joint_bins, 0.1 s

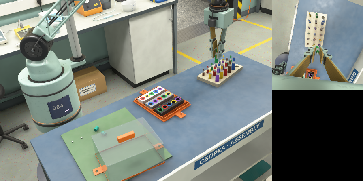R joints -57 46 78 0 55 -42, 529 770 184, 1 2 -100, 99 16 1, 18. Torso joints 146. Base. Camera 1498 -285 930, -72 41 -56, 54 83 -9

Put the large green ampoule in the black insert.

131 123 140 128 121 125 21 128 128 128 128
